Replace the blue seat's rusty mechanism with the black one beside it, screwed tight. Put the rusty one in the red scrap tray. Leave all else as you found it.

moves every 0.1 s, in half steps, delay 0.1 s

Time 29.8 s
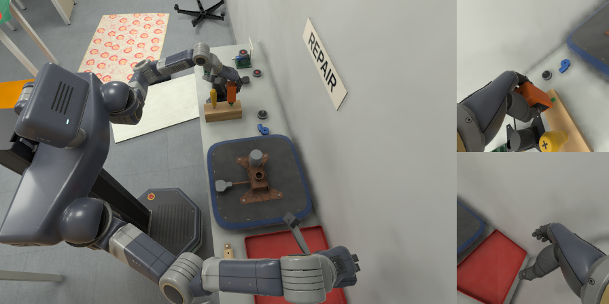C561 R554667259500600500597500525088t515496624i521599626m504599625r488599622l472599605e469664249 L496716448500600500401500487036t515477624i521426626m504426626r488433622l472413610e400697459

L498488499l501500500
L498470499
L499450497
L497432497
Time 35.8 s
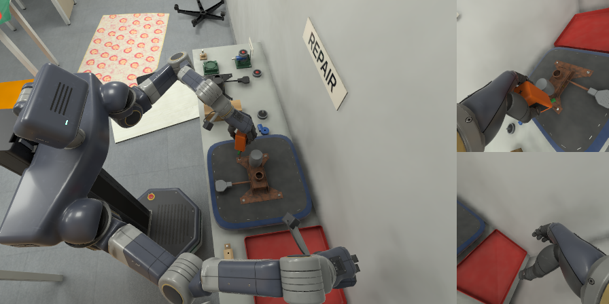C561 R554667259500600500597500525088t515496624i521599626m504599625r488599622l472599605e469664249 L506702371502600499404502529036t513476623i522426626m504424625r488433622l473412610e445677446

hold
hold
hold
hold
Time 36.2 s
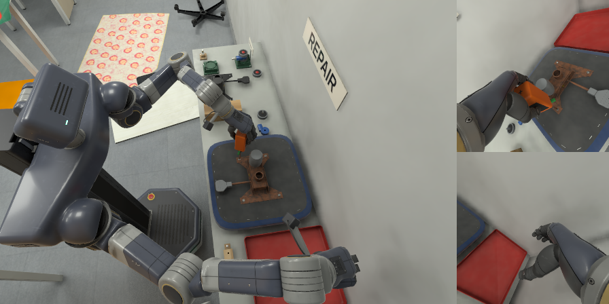C561 R554667259500600500597500525088t515496624i521599626m504599625r488599622l472599605e469664249 L506702371502600499404502529036t513476623i522426626m504424625r488433622l473412610e445677446

hold
hold
hold
hold
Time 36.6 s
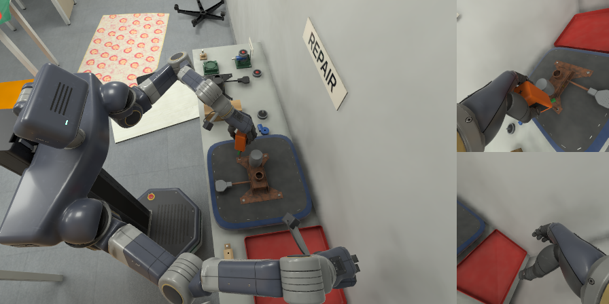C561 R554667259500600500597500525088t515496624i521599626m504599625r488599622l472599605e469664249 L506702371502600499404502529036t513476623i522426626m504424625r488433622l473412610e445677446

hold
hold
hold
hold
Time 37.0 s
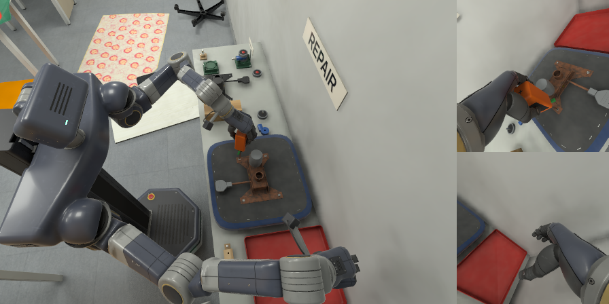C561 R554667259500600500597500525088t515496624i521599626m504599625r488599622l472599605e469664249 L506701371502600499404502529036t513476623i522426626m504424625r488433622l473412610e445677446

hold
hold
hold
hold
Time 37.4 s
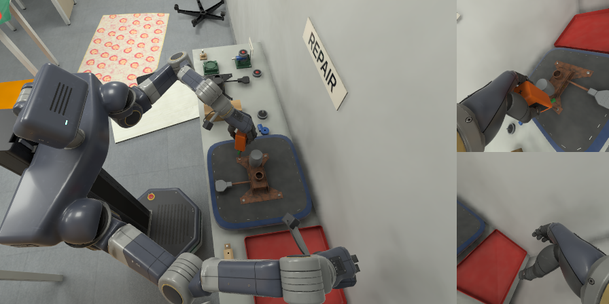C561 R554667259500600500597500525088t515496624i521599626m504599625r488599622l472599605e469664249 L506701371502600499404502529036t513475623i522426626m504424625r488433622l473412610e445677446

hold
hold
hold
hold
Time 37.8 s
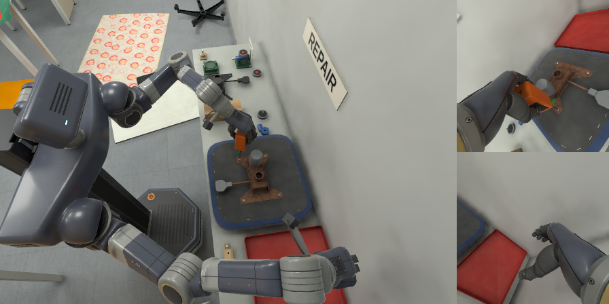C561 R554667259500600500597500525088t515496624i521599626m504599625r488599622l472599605e469664249 L506701371502600499404502529035t513475623i522426626m504424625r488433622l473412610e445677446

L497520503
L497508503
L496490501
L496468499e506472494
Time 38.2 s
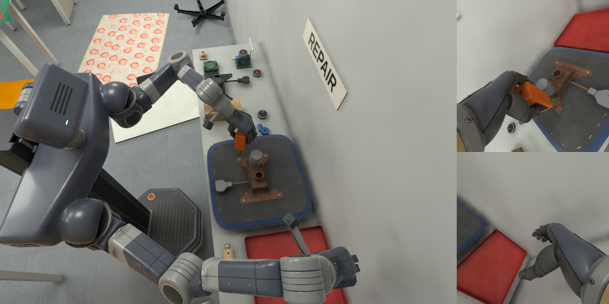C561 R554668259500600500597500525088t515496624i521599626m504599625r488599622l472599605e469664249 L506701371500600499404501529036t514476623i522426626m504424625r488433622l473412610e446676445

L495444494
L495434477
L497438455
R498500499 L503462430
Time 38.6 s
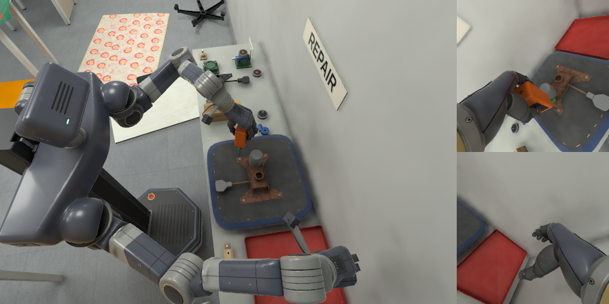C561 R554667259500600500597500525088t515496624i521599626m504599625r488599622l472599605e469664249 L506688366500600499404501529036t514476623i522426626m504424625r488433622l473412610e450667441

L505486411e548466442
L506500403501500498500
L504502403
L502504402499500497500
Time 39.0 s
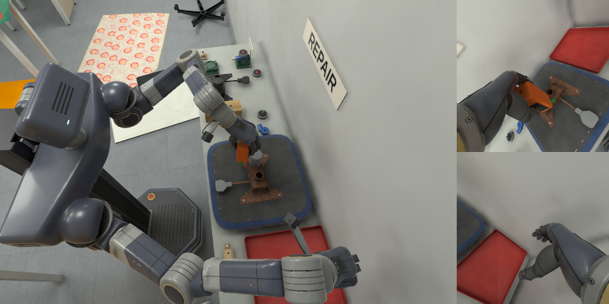C561 R554667259500600500597500525088t515496624i521599626m504599625r488599622l472599605e469664249 L508687346501600500404501529036t514476623i522426626m504424625r488433622l473412610e461661426

L501508404e537486422
L502518415
L503528432
L500536460
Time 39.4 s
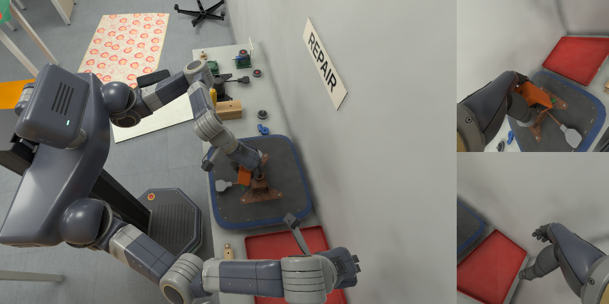C561 R554667259500600500597500525088t515496624i521599626m504599625r488599622l472599605e469664249 L509692326501600499404501529036t514476623i522426626m504424625r488433622l473412610e468660410

L498536487
L496526499
L497514503
L497506503
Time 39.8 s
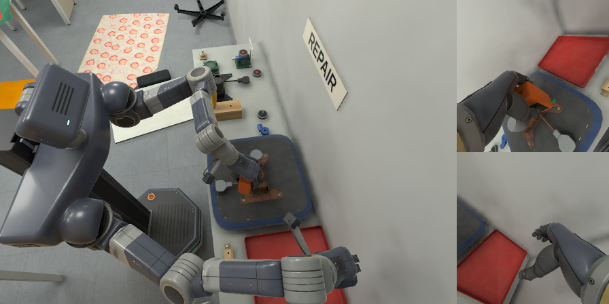C561 R554667259500600500597500525088t515496624i521599626m504599625r488599622l472599605e469664249 L509698324501600499404502529036t514476623i522426626m504424625r488433622l473412610e470664409

L497504501
hold
hold
hold
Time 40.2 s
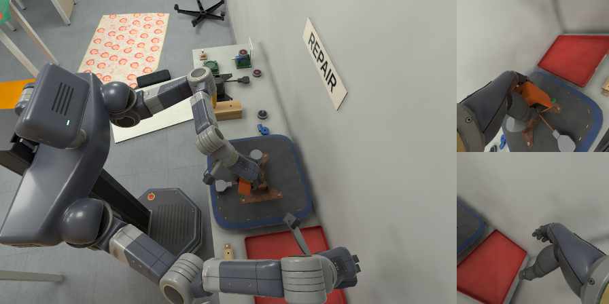C561 R554667259500600500597500525088t515496624i521599626m504599625r488599622l472599605e469664249 L509699324501600499404502529036t514476623i522426626m504424625r488433622l473412610e470664409

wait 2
L499500497
L499504496
L499506497e501500498
L498508499e499500502
L497508501
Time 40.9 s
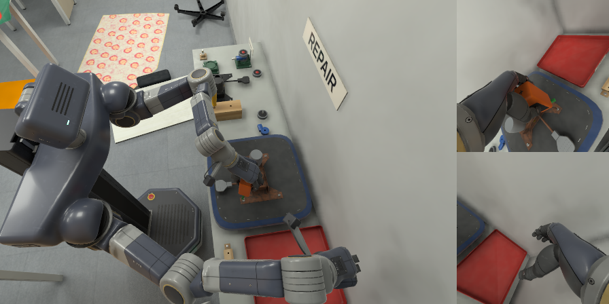C561 R554668259500600500597500525088t515496624i521599626m504599625r488599622l472599605e469664249 L510701323501600499404502529036t514476623i522426626m504424625r488433622l473412610e470664408

L497510503
L497512503
L497516503500500500500t504463485i498524493
L497518501
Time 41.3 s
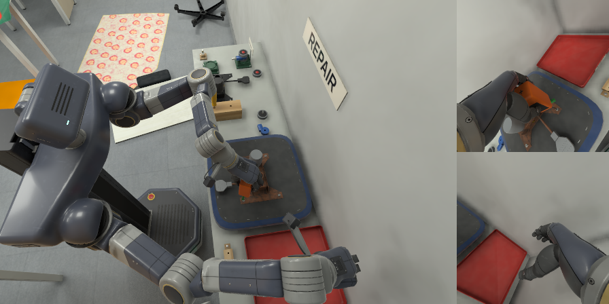C561 R554667259500600500597500525088t515496624i521599626m504599625r488599622l472599605e469664249 L509702323502600498404503529036t513476623i522426626m504424625r488433622l473412610e470665409

hold
hold
hold
hold
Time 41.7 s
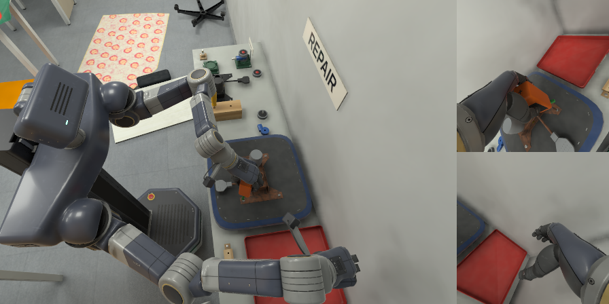C561 R554667259500600500597500525088t515496624i521599626m504599625r488599622l472599605e469664249 L510702323503600498404503529036t511475623i521426626m504424625r488433622l473412610e470665408

hold
hold
hold
hold
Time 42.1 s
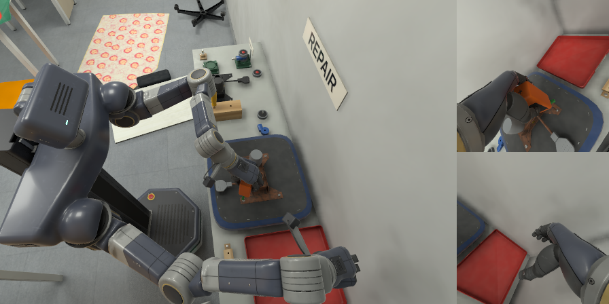C561 R554667259500600500597500525088t515496624i521599626m504599625r488599622l472599605e469664249 L510702323503600498404503529035t511475623i521426626m504424625r488433622l473412610e470665408

hold
hold
hold
hold
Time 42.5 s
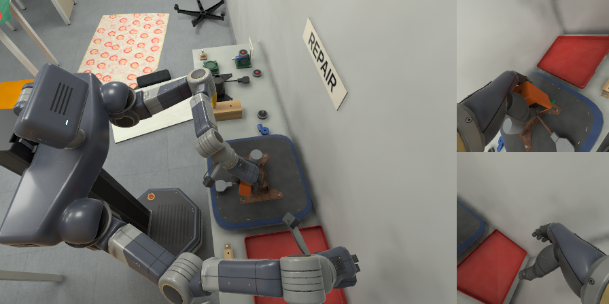C561 R554667259500600500597500525088t515496624i521599626m504599625r488599622l472599605e469664249 L510702323503600498404503529035t511475623i521426626m504424625r488433622l473412610e470665408

hold
hold
hold
hold
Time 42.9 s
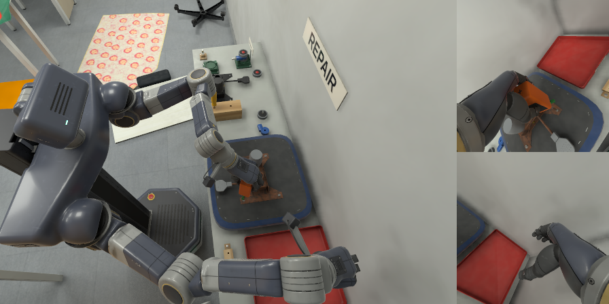C561 R554667259500600500597500525088t515496624i521599626m504599625r488599622l472599605e469664249 L510701323503600498404503529035t511475623i521426626m504424625r488433622l473412610e470665408

hold
hold
hold
hold
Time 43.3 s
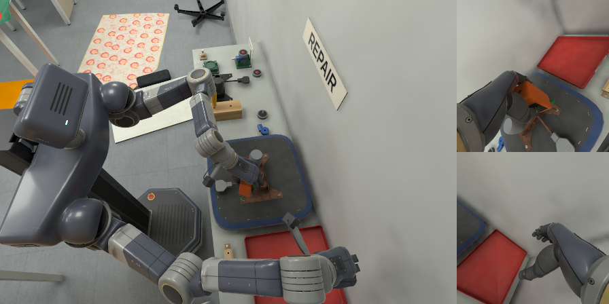C561 R554667259500600500597500525088t515496624i521599626m504599625r488599622l472599605e469664249 L510701323503600498404503529035t511475623i521426626m504424625r488433622l473412610e470665408

hold
hold
hold
hold
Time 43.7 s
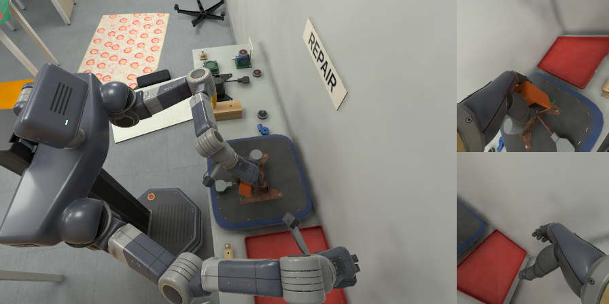C561 R554667259500600500597500525088t515496624i521599626m504599625r488599622l472599605e469664249 L510701323503600498404503529035t511475623i521425626m504424625r488433622l473412610e470665408

hold
hold
L498524506
hold
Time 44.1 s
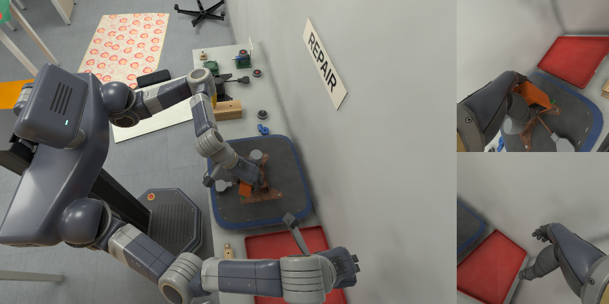C561 R554667259500600500597500525088t515496624i521599626m504599625r488599622l472599605e469664249 L510701323503600498404503529035t511475623i521425625m504423625r488433622l473412610e470665408

L496512505
L497496503
L499478502
L503458503
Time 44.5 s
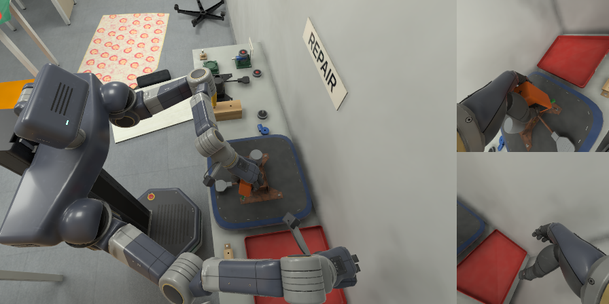C561 R554668259500600500597500525088t515496624i521599626m504599625r488599622l472599605e469664249 L510701323502600499404502529036t511475623i521425626m504424626r488433622l473412610e470664408

L521450507e497476497
L546456513499500497500e499484496
L570470516e504498489
L589484518e505506483
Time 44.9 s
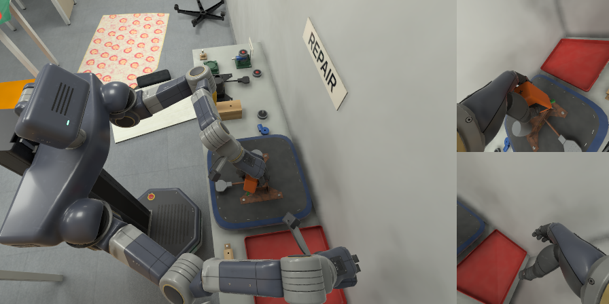C561 R554667259500600500597500525088t515496624i521599626m504599625r488599622l472599605e469664249 L518691325502600498404503529036t511475623i521426626m504424626r488433622l473412610e470661406

L595490519499500497500e507508477
L593490519497500497500e506504475
L579500517
L560514515
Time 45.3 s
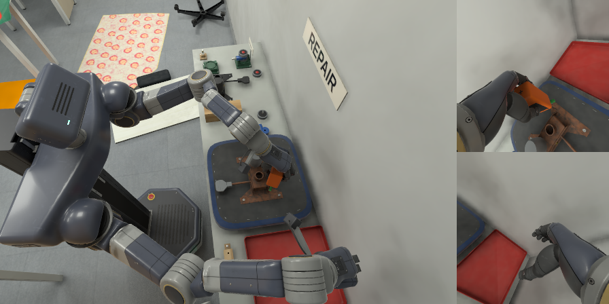C561 R554668259500600500597500525088t515496624i521599626m504599625r488599622l472599605e469664249 L539690328502600497404503529036t511475623i521425626m504424626r488433622l473412610e471662401

L537526510
L515534505
L502528501
L497516501
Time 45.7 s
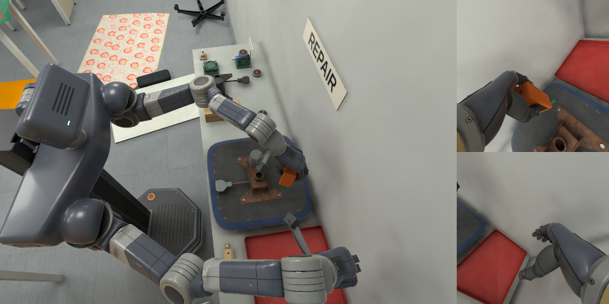C561 R554667259500600500597500525088t515496624i521599626m504599625r488599622l472599605e469664249 L546697330503600497404503529036t511475623i521426626m504424626r488433622l473412610e472667400

L496506501
L496504501
L497502503
hold
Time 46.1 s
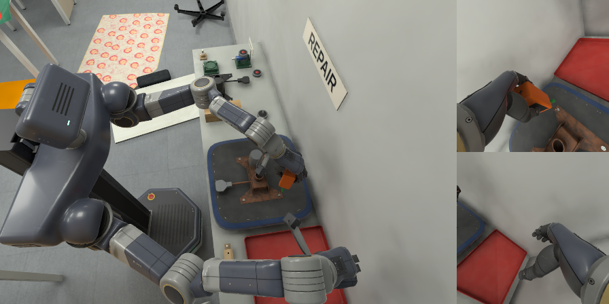C561 R554667259500600500597500525088t515496624i521599626m504599625r488599622l472599605e469664249 L546699330503600497404504529036t511475623i521426626m504424626r488433622l473412610e472668400

hold
hold
hold
L495502496
L495506494
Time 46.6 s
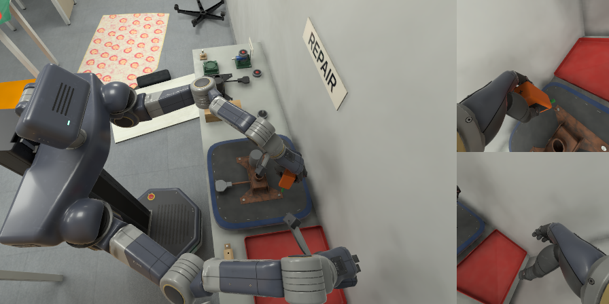C561 R554667259500600500597500525088t515496624i521599626m504599625r488599622l472599605e469664249 L546700330503600497404504529036t511475623i521426626m504424626r488433622l473412610e472668400

L495508496
L496506501
L497508501
L497510501
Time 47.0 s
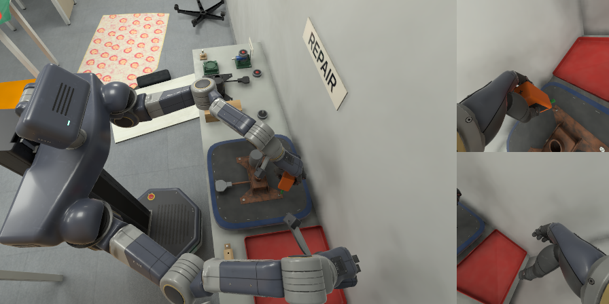C561 R554667259500600500597500525088t515496624i521599626m504599625r488599622l472599605e469664249 L546702329503600497404504529036t511475623i521426626m504424625r488433622l473412610e472669400

L497512503e499504502
L497518503e499504504
Lt505464485
hold
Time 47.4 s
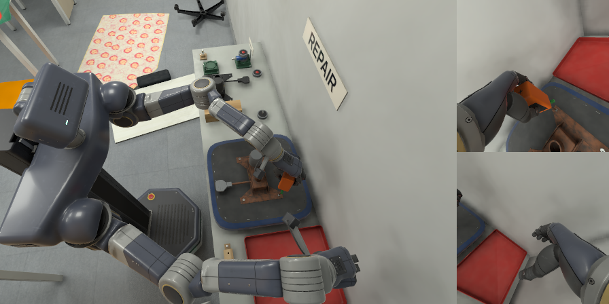C561 R554667259500600500597500525088t515496624i521599626m504599625r488599622l472599605e469664249 L546702329504600497404505529036t511475623i521426626m504424625r488433622l473412610e472669400

hold
hold
hold
hold
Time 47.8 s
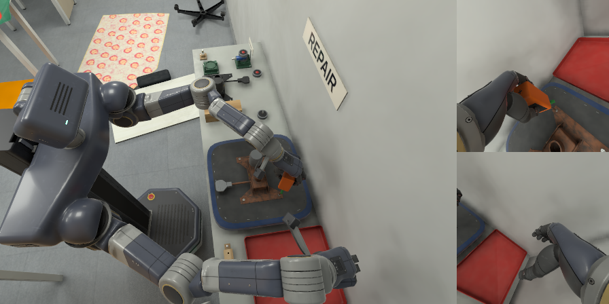C561 R554667259500600500597500525088t515496624i521599626m504599625r488599622l472599605e469664249 L546702329504600497404505529035t510475623i521426625m504423625r488433622l473412610e472669400

hold
hold
hold
hold
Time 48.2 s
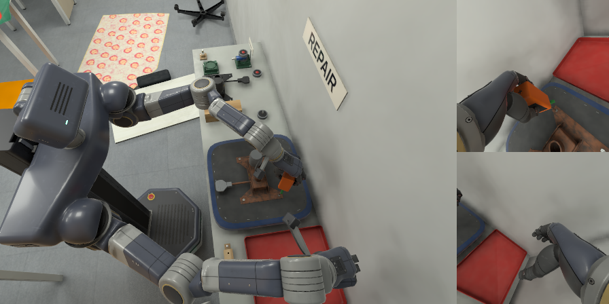C561 R554667259500600500597500525088t515496624i521599626m504599625r488599622l472599605e469664249 L546702329504600497404505529036t510475623i521426625m504423625r488433622l473412610e472669400

hold
hold
hold
hold
